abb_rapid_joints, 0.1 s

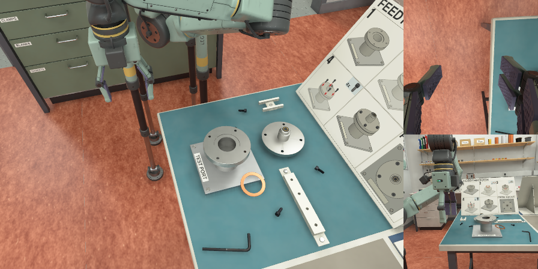R joints -48 109 54 117 54 109 96, 542 -102 151, -1 -1 -100, -2 100 -1, 78. Torso joints 579. Base. Camera 1042 -27 591, -62 11 -78, 19 98 -2
MoveAbsJ [-47.6,109.5,54.4,117.4,54.0,109.1,96.0], vmax, fine, tool0;
g_MoveTo 78.2;
Set_torso [579.2];
Set_base [0.0,0.0,0.0];

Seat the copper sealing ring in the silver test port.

MoveAbsJ [-54.0,110.6,57.4,113.5,56.4,108.7,106.8], vmax, fine, tool0;
Set_base [0.0,0.1,0.0];
